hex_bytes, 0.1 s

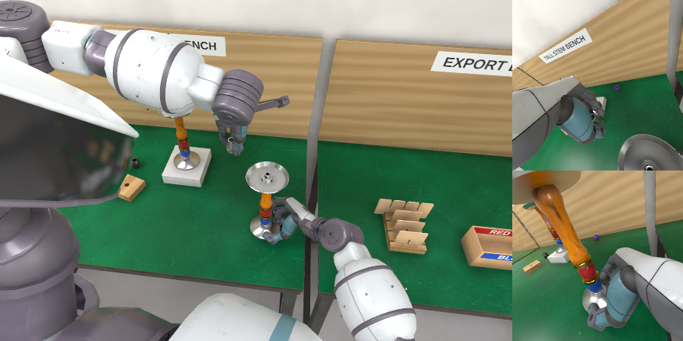R 38 844 579, -77 64 3, 2 -1 100, 38, tips 23 18 143, 22 98 144, 9 54 93. L -52 593 654, 2 100 0, 40 -1 -91, 20, tips 22 -38 153, 34 -76 155, 9 -81 154. Base. Camera 865, 1 73 69, 100 -1 0

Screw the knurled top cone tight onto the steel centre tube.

800800800800800800B2E8008008008008008008008008008149227D17FF803697F52800800800800800800800800800800800800
